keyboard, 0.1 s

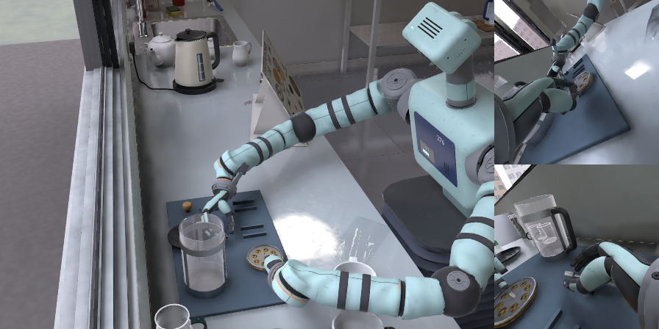R -75 847 1064, 39 51 -77, -89 0 -45, 23, tips 13 22 104, 20 57 105, 6 58 105. L 42 870 911, -7 95 32, 37 32 -87, 0, tips 28 -66 79, 24 -92 102, 5 -34 54. Base. Camera 889, -1 52 85, 100 2 0

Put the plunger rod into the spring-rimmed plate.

-
